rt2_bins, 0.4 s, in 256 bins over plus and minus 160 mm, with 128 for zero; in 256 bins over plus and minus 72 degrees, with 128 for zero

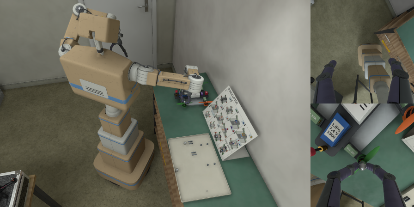R 278 -478 80, 0 0 -100, -33 -94 0, 14, tips 0 -15 146, 0 15 146. L 383 144 280, 0 0 -100, 0 -100 0, 126, tips 0 75 146, 0 -74 147. Base. Camera -794 -727 1293, 60 28 -75, 41 -91 -1

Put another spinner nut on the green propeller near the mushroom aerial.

0 128 128 128 128 128 42 255 128 128 128 128 128 128 128 128 128 128 128 128 0 128 128 128 128 128 128 128 128 128
